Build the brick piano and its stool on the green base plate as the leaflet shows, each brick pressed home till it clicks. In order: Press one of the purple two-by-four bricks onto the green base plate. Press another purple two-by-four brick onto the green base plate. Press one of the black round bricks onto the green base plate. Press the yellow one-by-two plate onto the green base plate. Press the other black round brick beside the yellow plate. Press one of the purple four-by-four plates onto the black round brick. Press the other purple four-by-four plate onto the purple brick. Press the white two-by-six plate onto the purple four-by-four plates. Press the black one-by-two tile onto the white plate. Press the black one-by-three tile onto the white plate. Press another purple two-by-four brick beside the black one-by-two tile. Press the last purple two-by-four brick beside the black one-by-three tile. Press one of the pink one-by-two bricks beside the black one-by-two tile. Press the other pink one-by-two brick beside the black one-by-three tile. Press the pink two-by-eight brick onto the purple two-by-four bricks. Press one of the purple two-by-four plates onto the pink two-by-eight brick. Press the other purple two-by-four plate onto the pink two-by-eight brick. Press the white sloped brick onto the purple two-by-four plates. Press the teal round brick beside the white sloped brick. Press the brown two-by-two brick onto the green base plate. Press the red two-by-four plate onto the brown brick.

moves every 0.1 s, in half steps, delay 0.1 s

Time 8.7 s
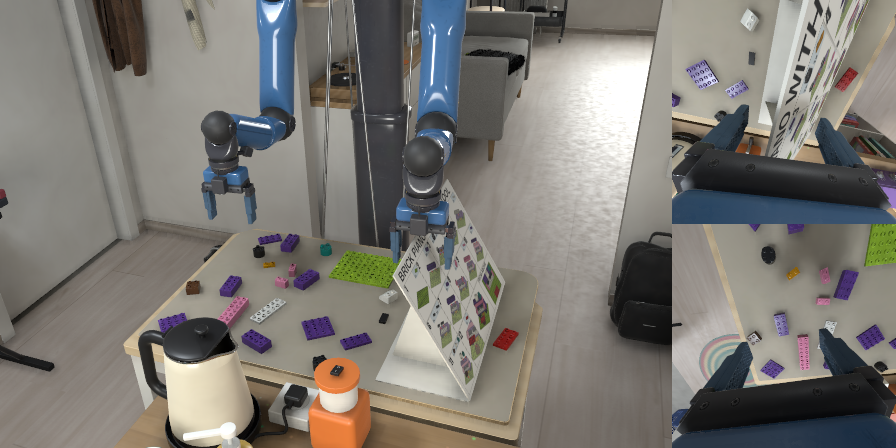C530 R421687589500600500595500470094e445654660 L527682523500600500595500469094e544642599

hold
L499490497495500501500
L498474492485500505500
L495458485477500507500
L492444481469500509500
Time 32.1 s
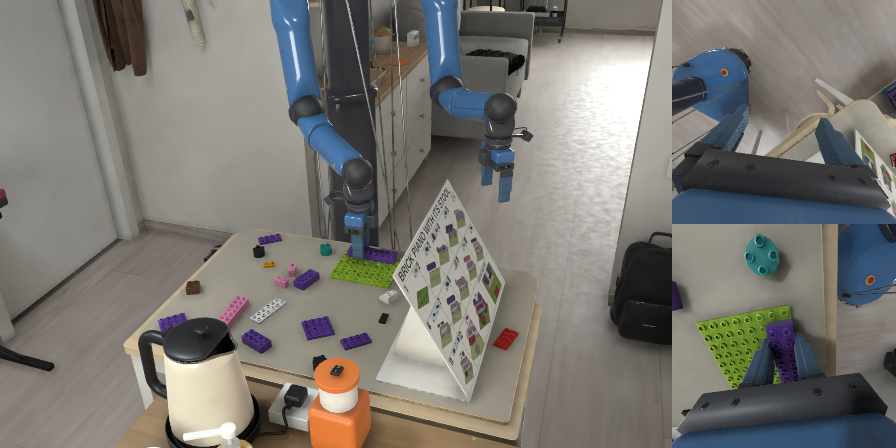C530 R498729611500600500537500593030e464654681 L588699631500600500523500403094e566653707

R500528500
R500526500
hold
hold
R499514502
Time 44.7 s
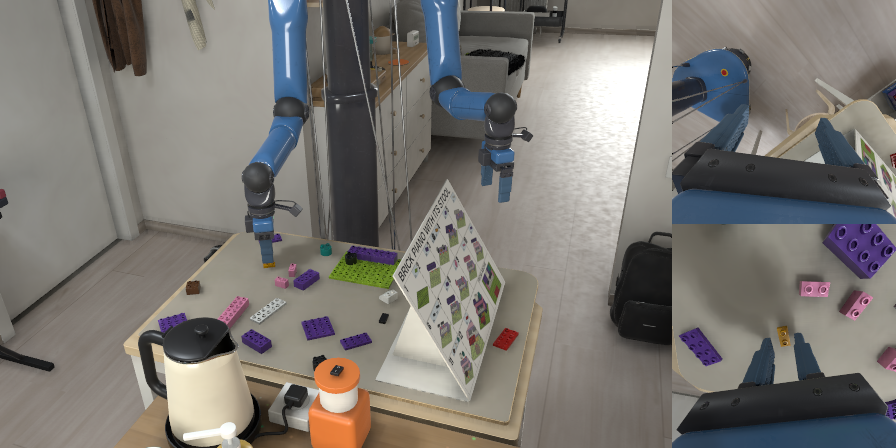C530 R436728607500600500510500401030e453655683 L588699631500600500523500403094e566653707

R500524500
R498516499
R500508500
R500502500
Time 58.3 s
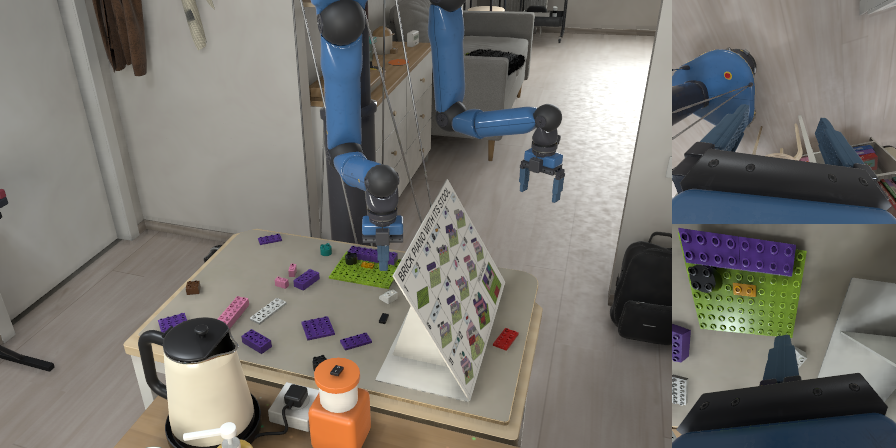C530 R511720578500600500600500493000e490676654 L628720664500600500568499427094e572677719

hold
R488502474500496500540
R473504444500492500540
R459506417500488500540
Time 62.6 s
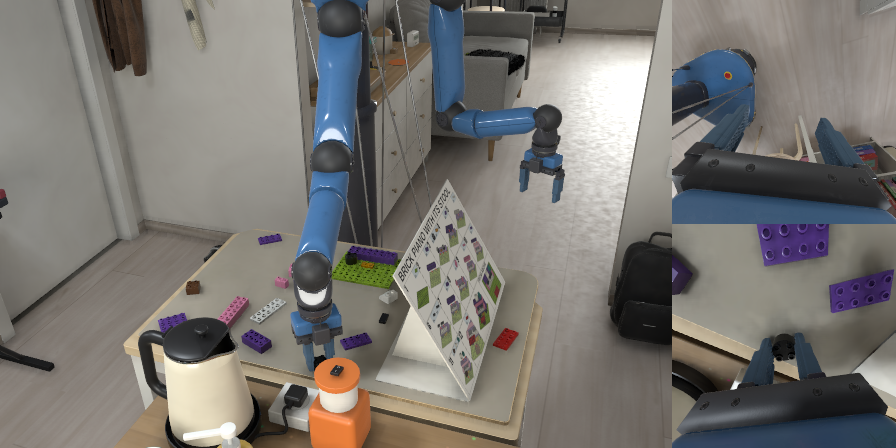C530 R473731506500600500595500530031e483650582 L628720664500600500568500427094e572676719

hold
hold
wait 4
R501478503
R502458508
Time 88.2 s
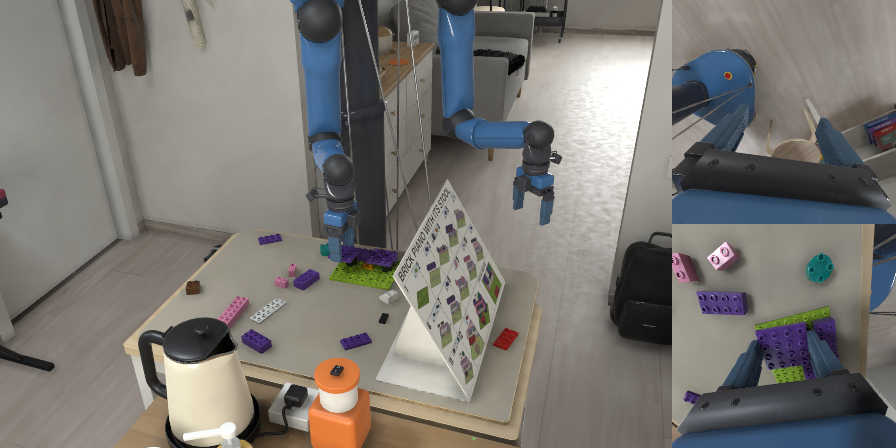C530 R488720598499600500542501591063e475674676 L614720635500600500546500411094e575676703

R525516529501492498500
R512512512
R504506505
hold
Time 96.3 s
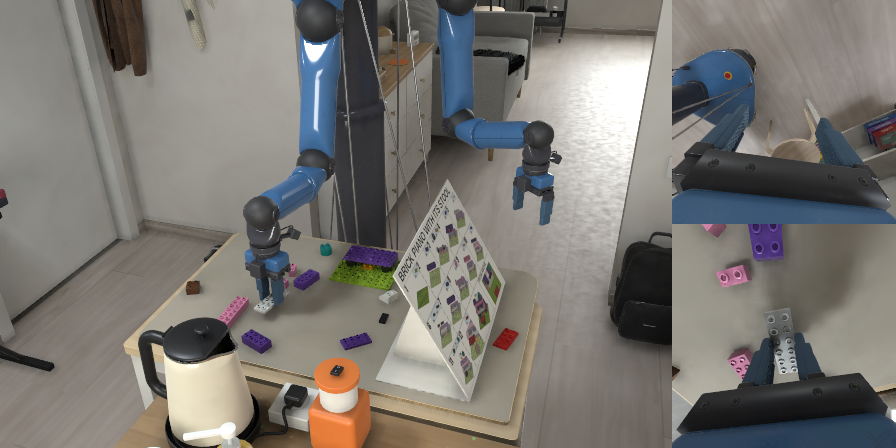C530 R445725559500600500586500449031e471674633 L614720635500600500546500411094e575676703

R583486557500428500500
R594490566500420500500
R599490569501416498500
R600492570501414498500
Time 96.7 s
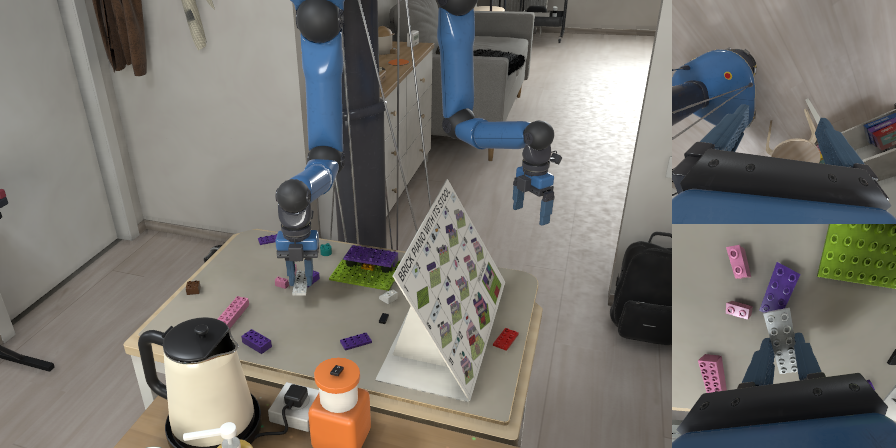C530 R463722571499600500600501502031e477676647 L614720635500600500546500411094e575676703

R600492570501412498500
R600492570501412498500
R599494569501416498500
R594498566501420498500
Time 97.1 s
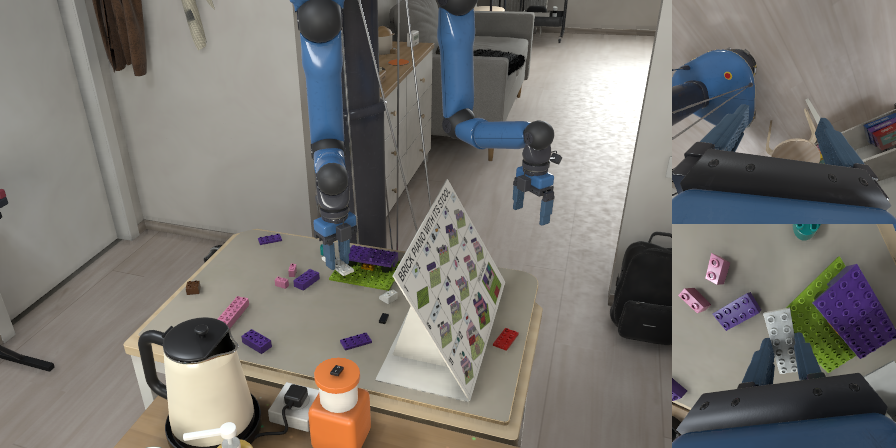C530 R485720587499600500577500563031e478676663 L614720635500600500546500411094e575676703

R583502557501428498500
R561508542501448498500
R538512525501468498500
R519510511501484498500
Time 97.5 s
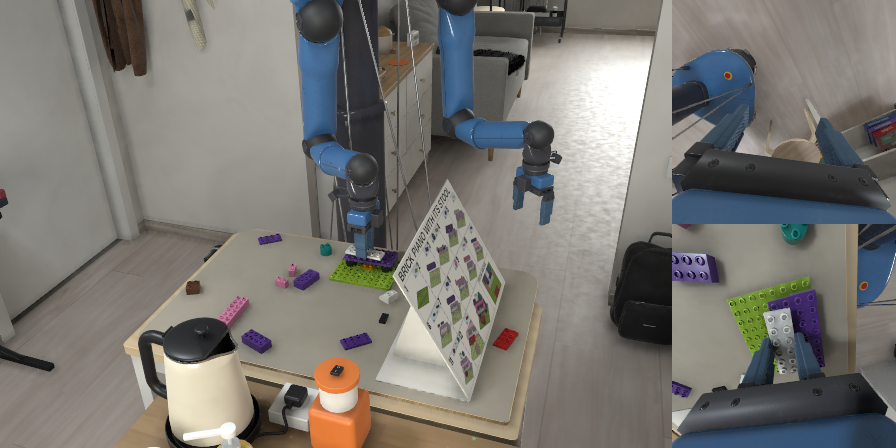C530 R501721598499600500541500591031e473675671 L614720635500600500546500411094e575676703

hold
hold
hold
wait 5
R501502498
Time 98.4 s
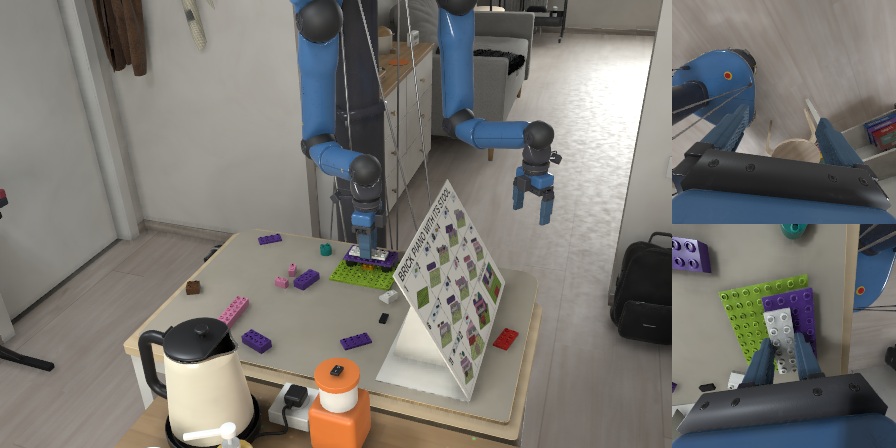C530 R502722598500600500536500593031e472675671 L614720635500600500546500411094e575676703

R499504497
hold
R500504500
R500508500
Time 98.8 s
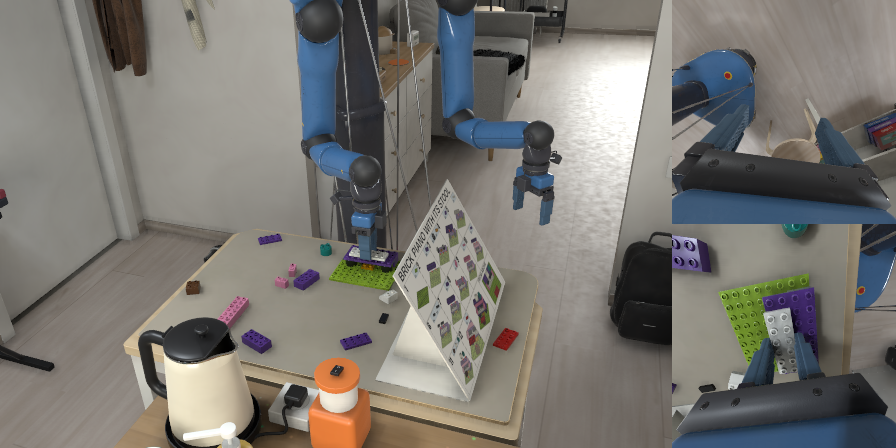C530 R502722598500600500537500593031e472675671 L614720635500600500546500411094e575676703

R500508500
R500506500
R500504500
hold
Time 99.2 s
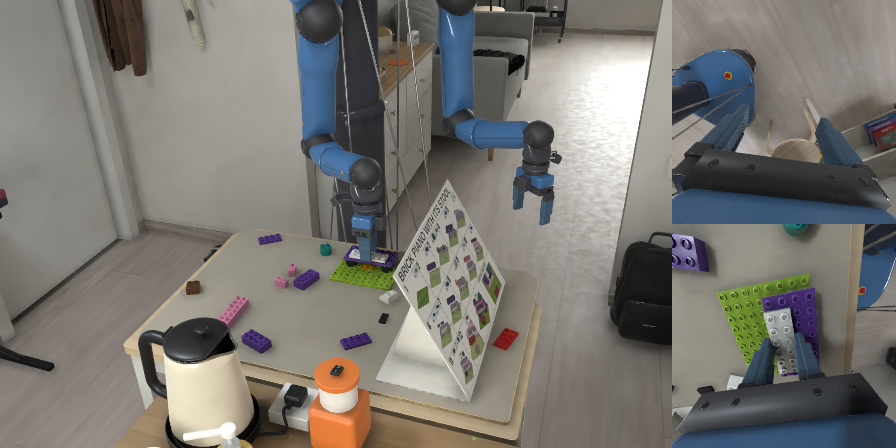C530 R502723598500600500536500593031e472675671 L614720635500600500546499411094e575676703

hold
hold
R500502500500500500510
R500500500500500500506
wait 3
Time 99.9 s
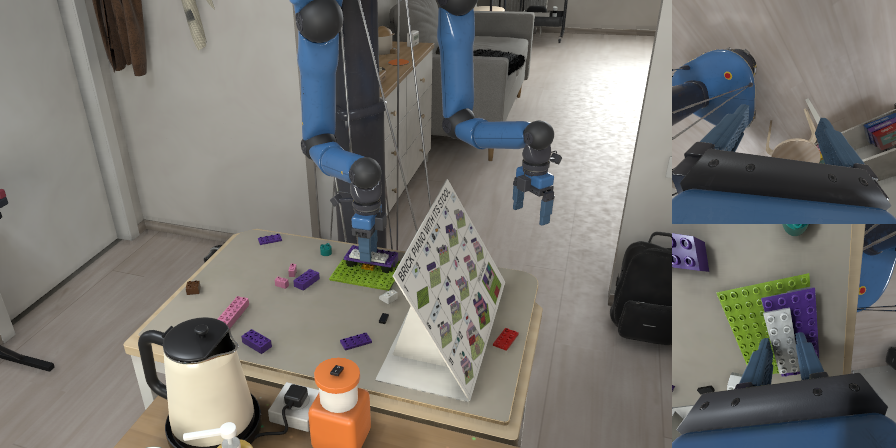C530 R502724598500600500536500593040e472675671 L614720635500600500546500411094e575676703

hold
hold
hold
R500486500
R500476500
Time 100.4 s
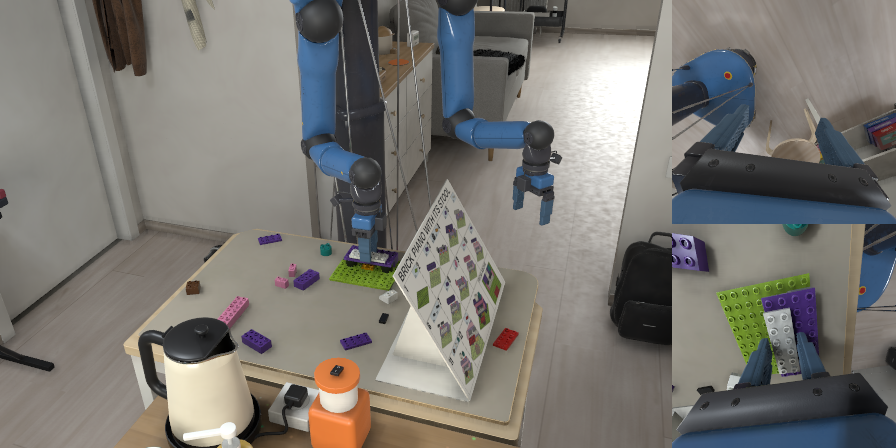C530 R502723598500600500536500593037e472675671 L614720635500600500546499411094e575676703

R501482498
hold
hold
R500500500500500500463
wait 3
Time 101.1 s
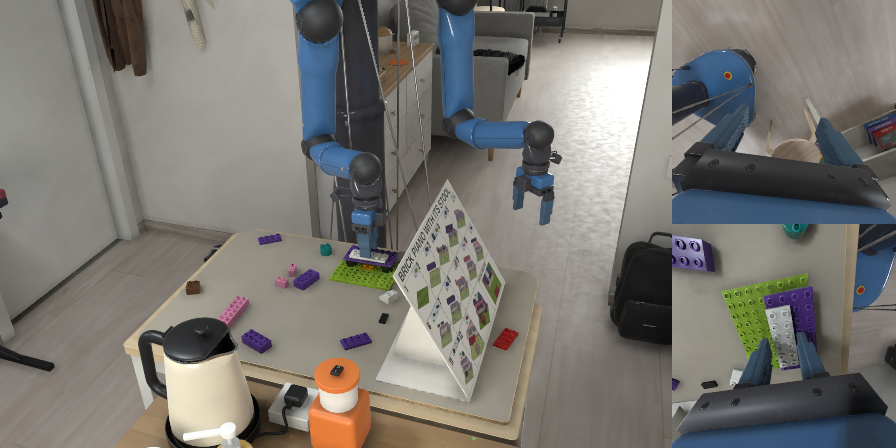C530 R502720598500600500536500593037e472675670 L614720635500600500546500411094e575676703

hold
hold
hold
hold
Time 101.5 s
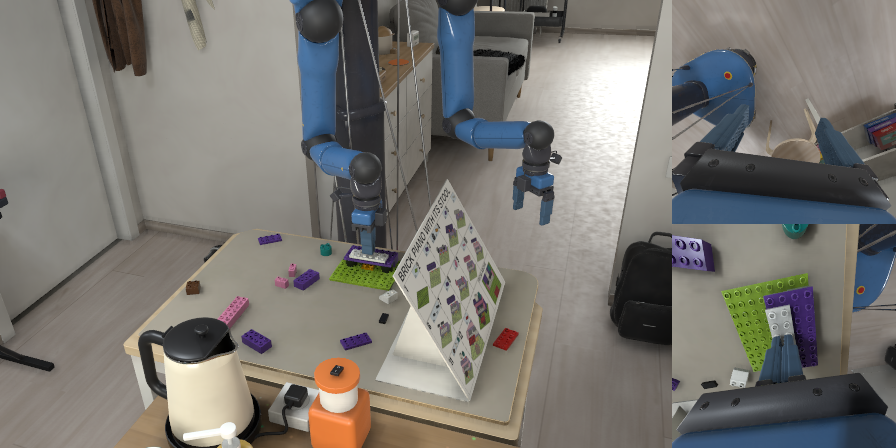C530 R502720598500600500536500593000e472675670 L614720635500600500546500411094e575676703

hold
hold
R500506500
R500512500
R500520500
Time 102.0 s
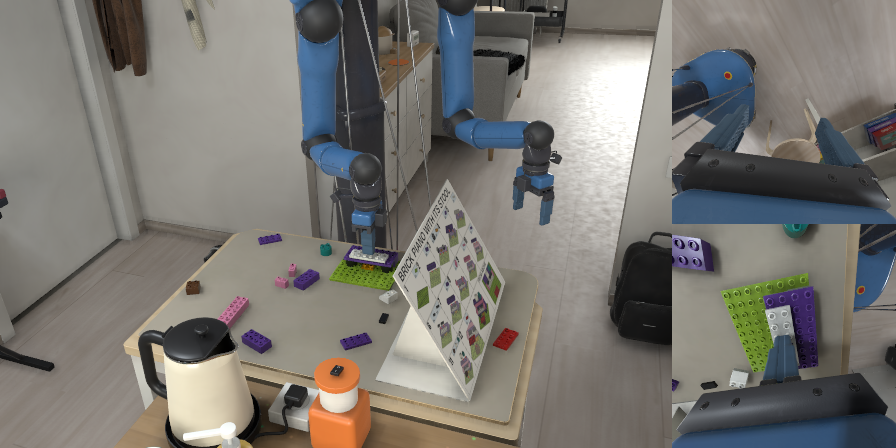C530 R502721598500600500536500593000e472675670 L614720635500600500546500411094e575676703

R500526500
R499534502
R499538502
R499536502
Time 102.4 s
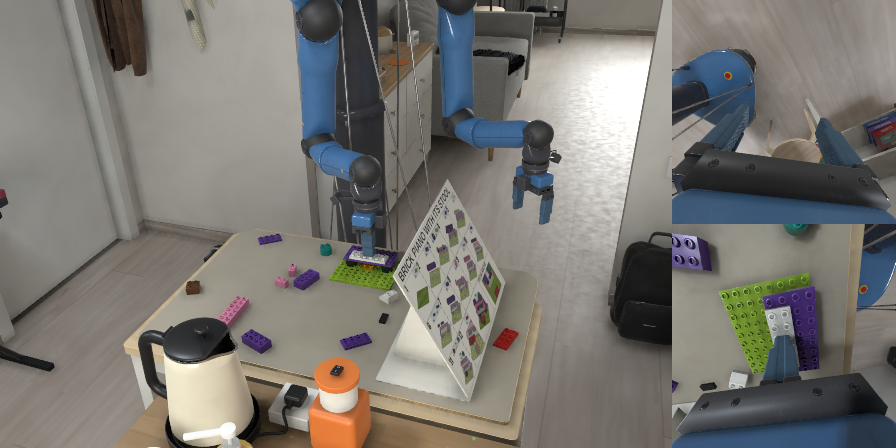C530 R502722598500600499536501593000e472675671 L614720635500600499546499411094e575676703

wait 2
R500518500
R500502500502502501530
R501486494500506500500
R501474482500514500500
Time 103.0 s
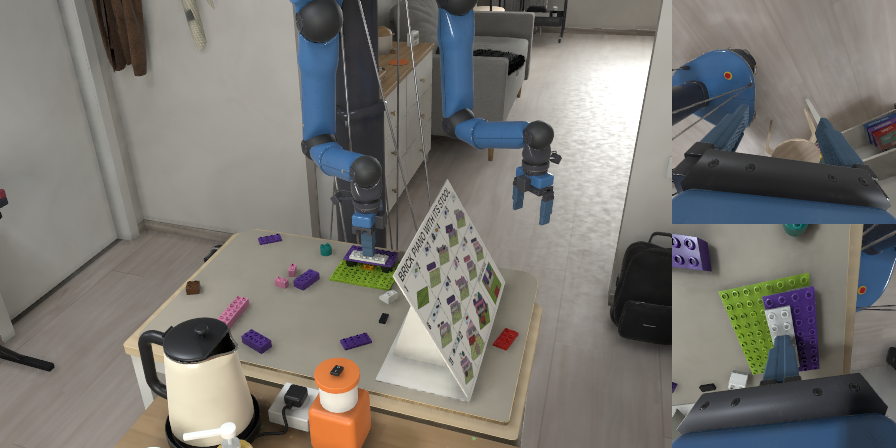C530 R502722598500600500537500593000e472675670 L614720635500600500546499411094e575677703

R504478458500534500500
R508492432500556500500
R511504404500578500500
R514512384500592500500
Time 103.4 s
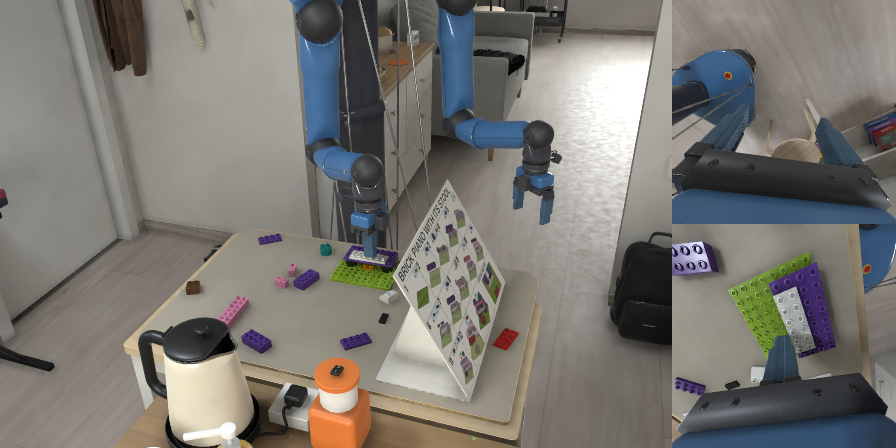C530 R503719589500600500559500581000e476676662 L614720635500600499546499411094e575677703

R514516376500600500500
R513516377498600499500
R514516384498596499500
R511514397498588499500
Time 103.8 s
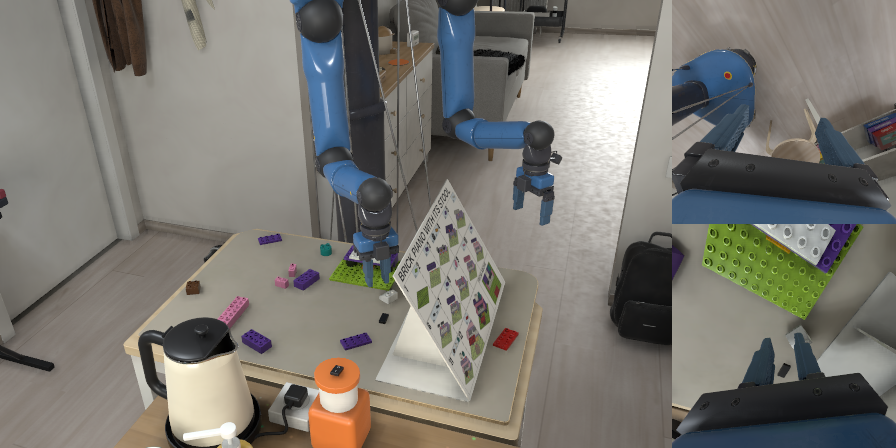C530 R506722562500600501598500520030e484675638 L614720634500600500546500411094e575676703

R508510421499566502500
R507506450499542502500
R505504477498520499500
R501500494498506499500
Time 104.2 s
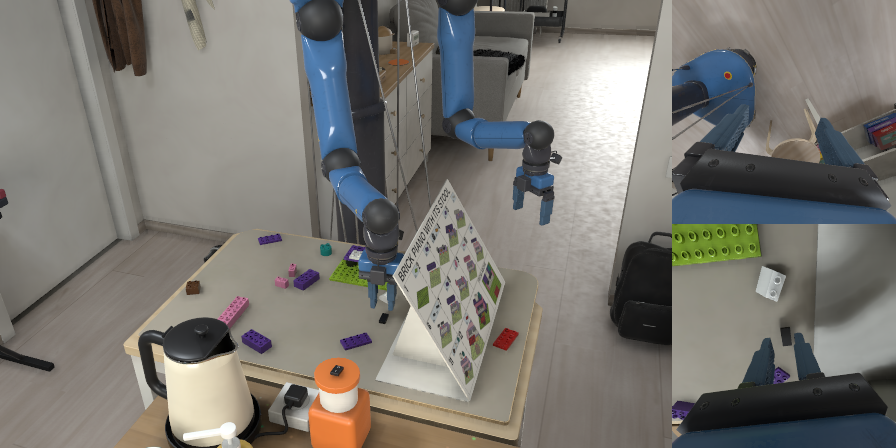C530 R508724545500600501595501470030e488670621 L614720635500600500546500411094e575676703

hold
R499500502
hold
R500500500
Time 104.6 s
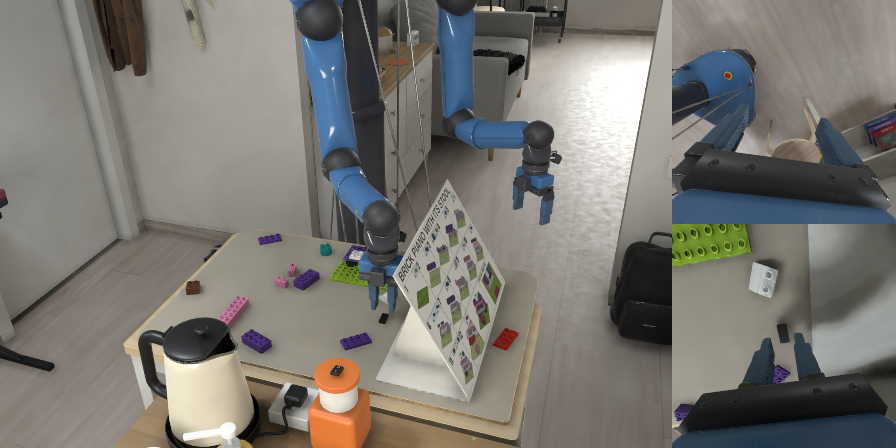C530 R508724544500600500594500467030e488670621 L614720635500600500546499411094e575676703

hold
hold
R501512503
R500524504
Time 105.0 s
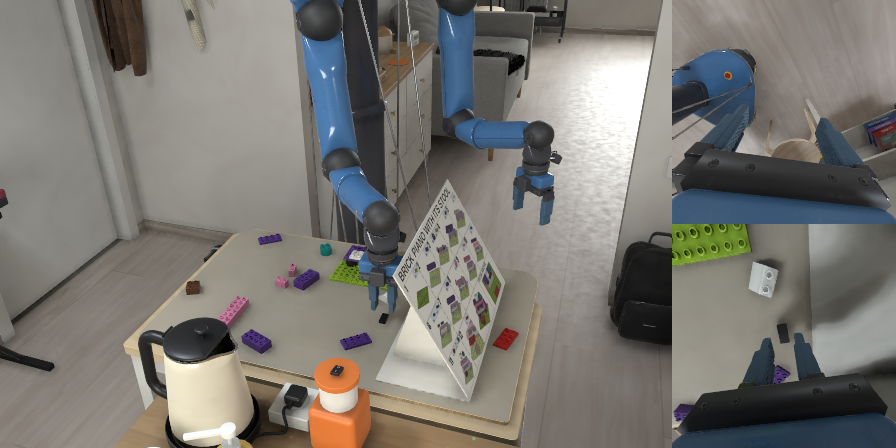C530 R508725544500600500595500467030e488670621 L614720635500600500546500411094e575676703

R501530503
R502530501
R500522500
R500512500
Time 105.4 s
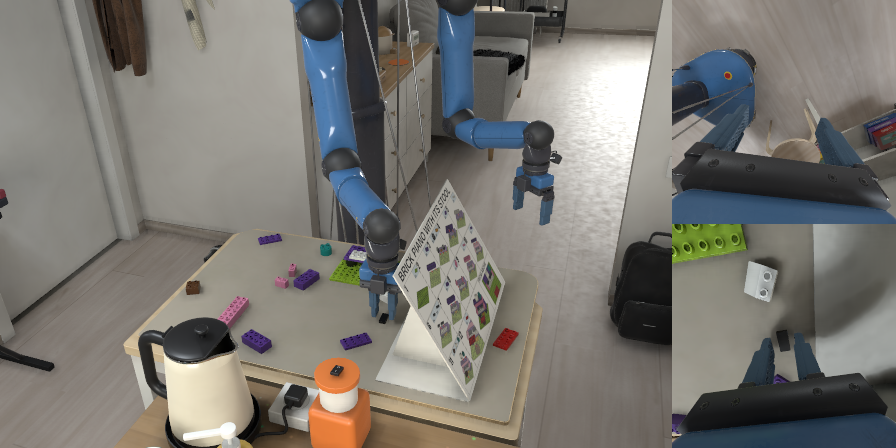C530 R509731544500600500595500467030e488670621 L614720635500600500546499411094e575676703

hold
hold
R500500500500500500470
hold
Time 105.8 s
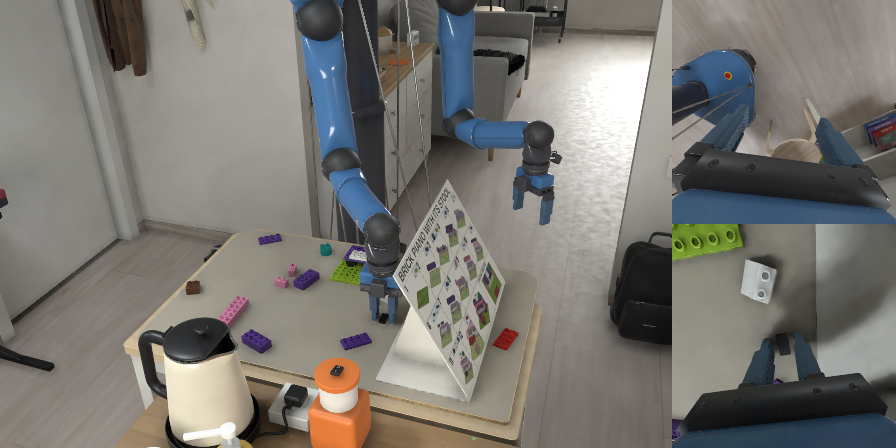C530 R509732544500600500595500467030e488670621 L614720635500600500546500411094e575676703

hold
hold
hold
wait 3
R500478504500498500500
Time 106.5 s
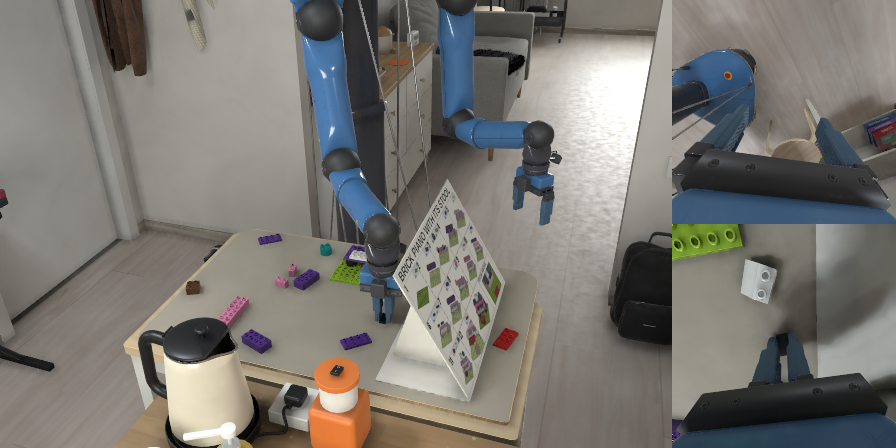C530 R509732544500600500595500467015e488670621 L614720635500600500546500411094e575676703

R498458511500494500500
R493458526500480500500
R488468547500464500500
R482478576500444500500
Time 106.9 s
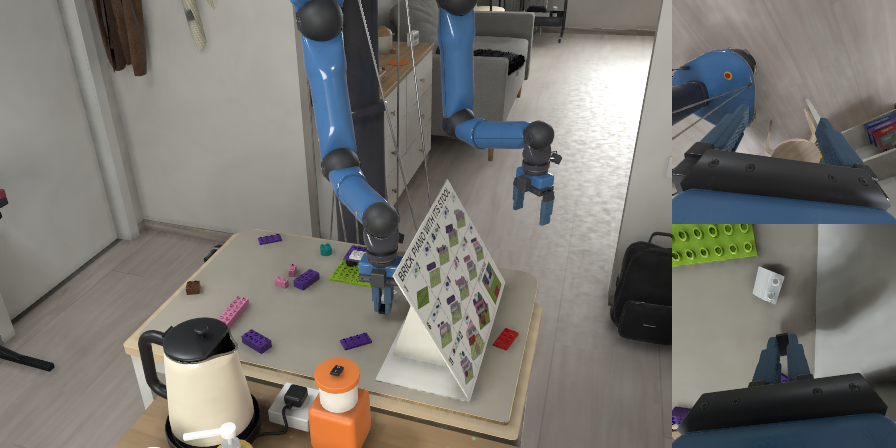C530 R508726547500600500597500474015e487671624 L614720635500600500546500411094e575676703

R479484597500428500500
R475484611502418501500
R474484617502412501500
R473484619502410501500
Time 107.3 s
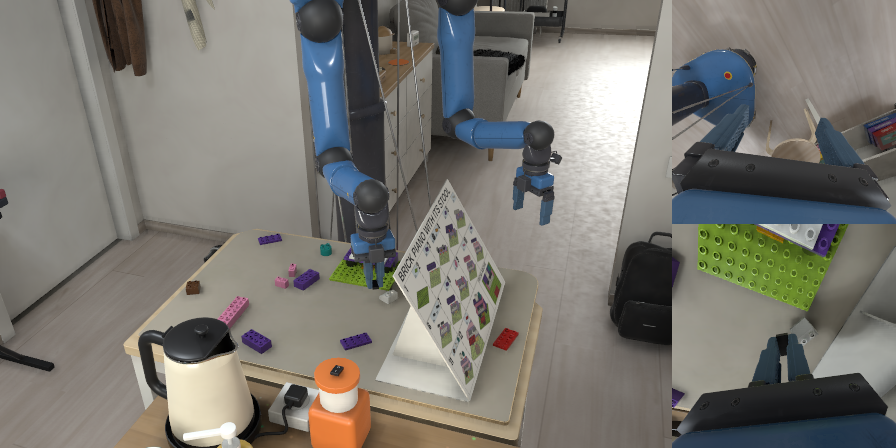C530 R504721566500600499597500525015e482676643 L614720635500600500546500411094e575676703

R474486617502412501500
R476492609500418500500
R479498597500426500500
R484506570502446501500
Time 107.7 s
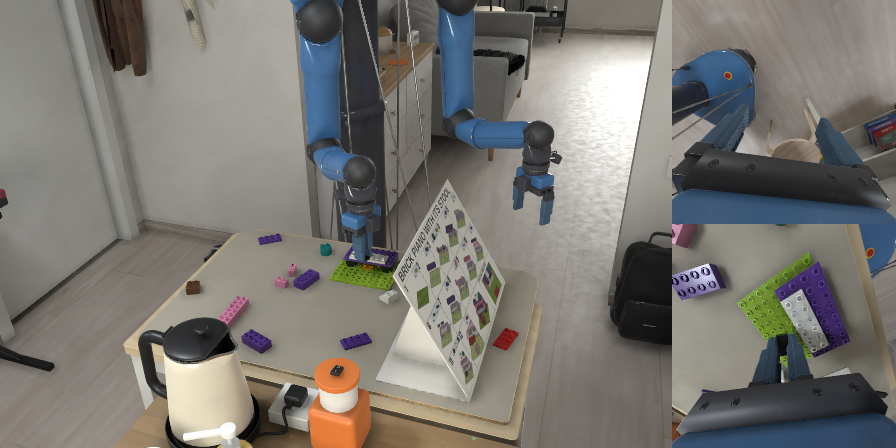C530 R498718592500600499562500579015e475676667 L614720635500600500546500411094e575676703

R490512543502468501500
R496510519500484500500
R500504504
hold
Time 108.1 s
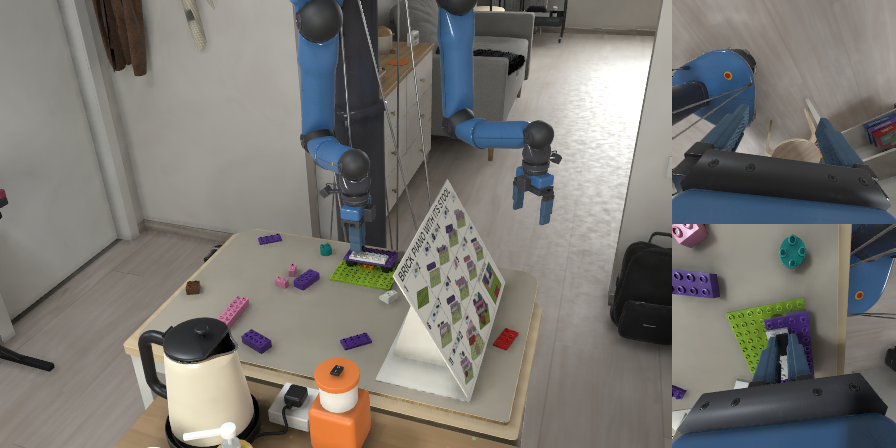C530 R496720603500600500536500593015e471673678 L614720635500600500546499411094e575676703

hold
hold
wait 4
R500504500
R499506502503500499500
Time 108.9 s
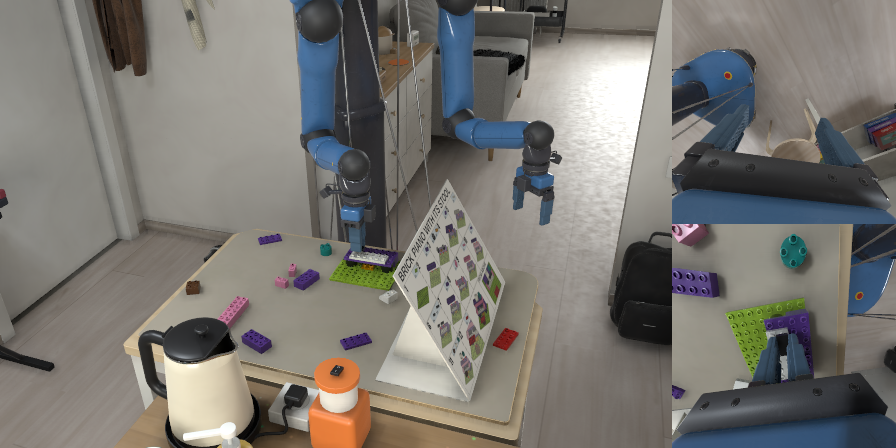C530 R496720603500600500536500593015e471673678 L614720635500600500546500411094e575676703

R499508502
R498510499500500500500
hold
R500504500
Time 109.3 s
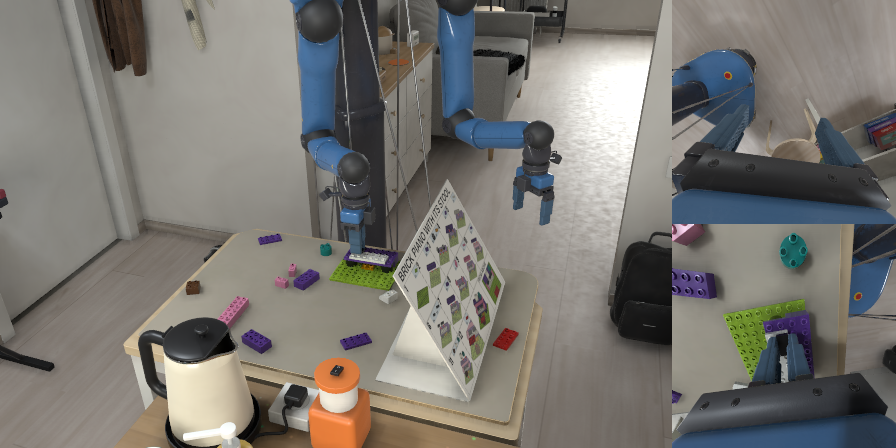C530 R495722603500600501536499593015e471673678 L614720635500600500546500411094e575676703

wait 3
R500502500500500500510
R500500500500500500506
hold
hold
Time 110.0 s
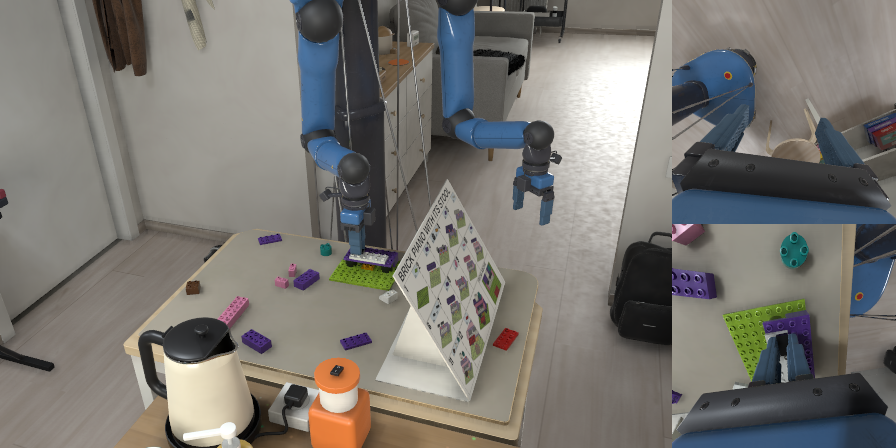C530 R495722603500600500536500593015e471673678 L614720635500600500546500411094e575676703

hold
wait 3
R500490500
R500482500
R500486500
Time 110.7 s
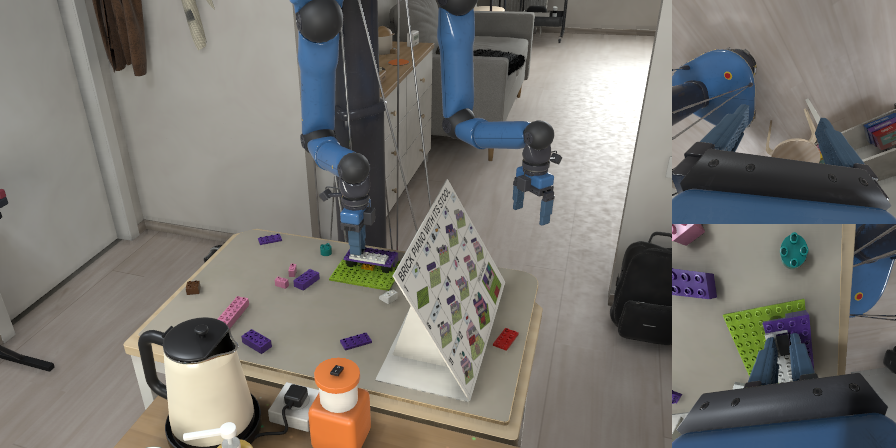C530 R495721603500600501536499593021e471673678 L614720635500600500546499411094e575676703

hold
R500500500
R500500500500500500479
hold
hold
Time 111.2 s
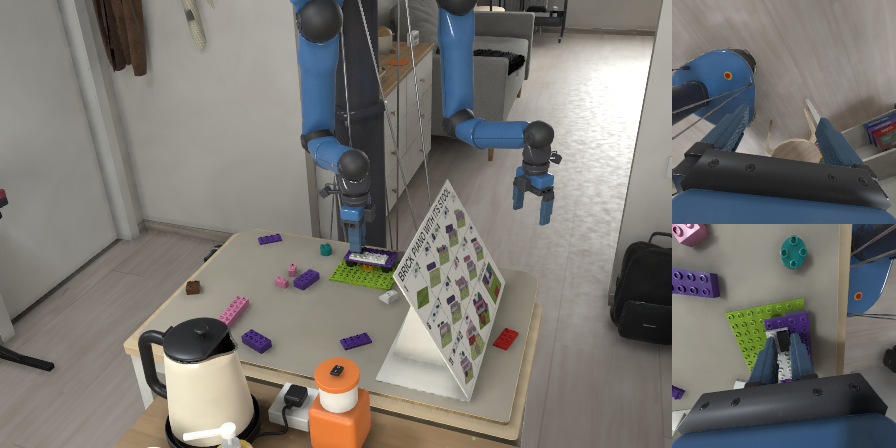C530 R495720602500600500536500593021e471673677 L614720635500600500546500411094e575676703

R500500500
hold
hold
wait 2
R500506500
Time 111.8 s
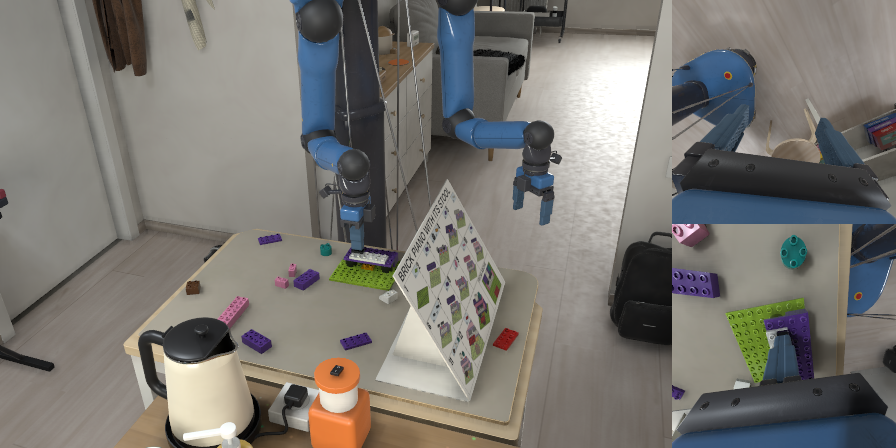C530 R495720602500600500536500593000e471673677 L614720635500600500546500411094e575676703

R500512500
R500514500
R500516500
R500516500
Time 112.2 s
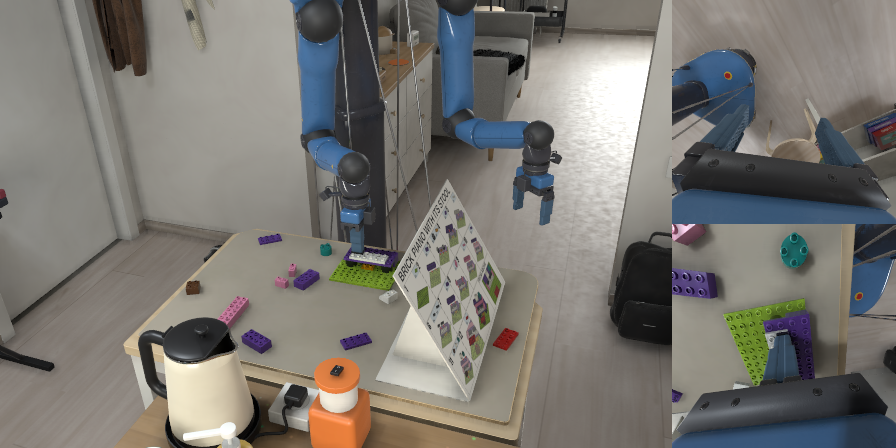C530 R495722602500600500536500593000e471673678 L614720635500600500546499411094e575676703

R500518500500500500500
hold
hold
R500510500 L520494514500492500500
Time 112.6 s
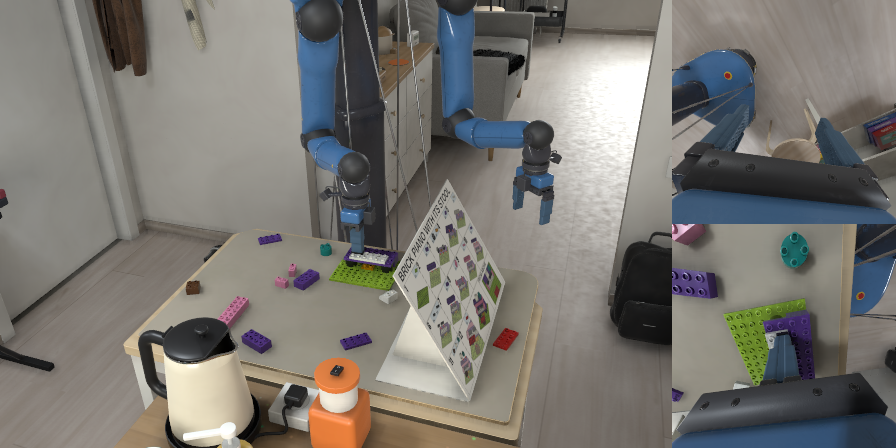C530 R495722602500600499536501593000e471673678 L614720635500600499546499411094e575676703

R502500501500500500528 L541484532500482500500
R508486502500506500500 L561476546500474500500
R519472504500512500500 L570474554500470500500
R545474506500528500500 L558478547500474500500
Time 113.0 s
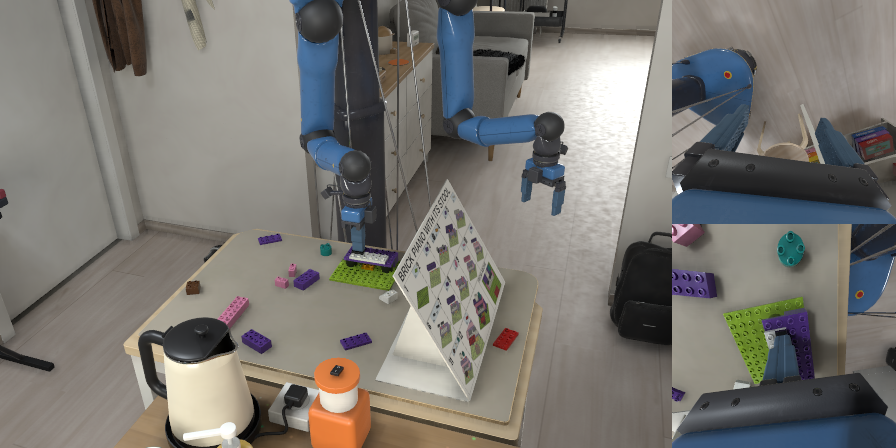C530 R497720603500600500539500592000e471673678 L624717643500600499559499419094e575677704

R571488510500546500500 L539484533501482498500
R589494511501560498500 L518494516
R598496515501570498500
R606496515501574498500 L501500498
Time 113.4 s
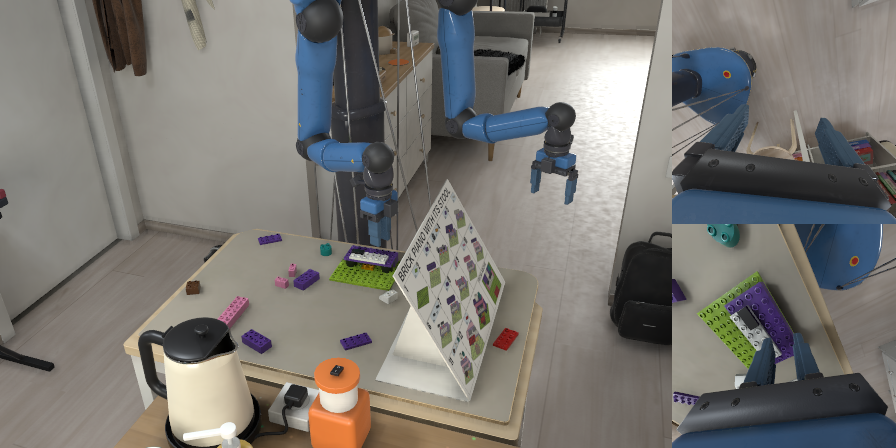C530 R513717605500600500570500571028e468675671 L632714649501600499567499426094e577676704

R610496515501576498500 L501500498500500500500
R613496514501580498500 L500500500
R617496515501584498500
R621494512501588498500
